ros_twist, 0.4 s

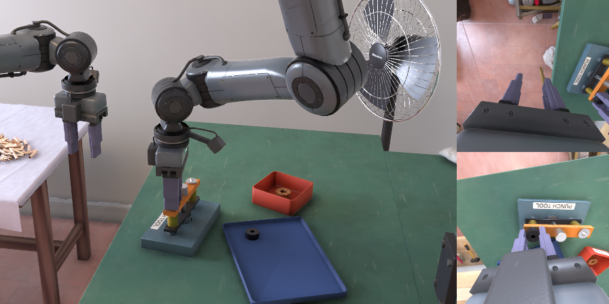R 232 -54 102, 0 0 -100, 98 22 0, 27. L 284 166 154, 0 0 -100, 0 -100 0, 42. Base. Camera -756 -457 702, 87 26 -42, 30 -95 3

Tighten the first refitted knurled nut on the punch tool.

right_twist: {linear: {x: -0.001, y: -0.001, z: -0.001}, angular: {x: 0.00, y: 0.02, z: -2.09}}
right_gripper: {position: 0.023}
left_twist: {linear: {x: 0.000, y: 0.000, z: 0.000}, angular: {x: 0.00, y: 0.00, z: 0.00}}
left_gripper: {position: 0.042}
cmd_vel: {linear: {x: 0.000, y: 0.000}, angular: {z: 0.000}}
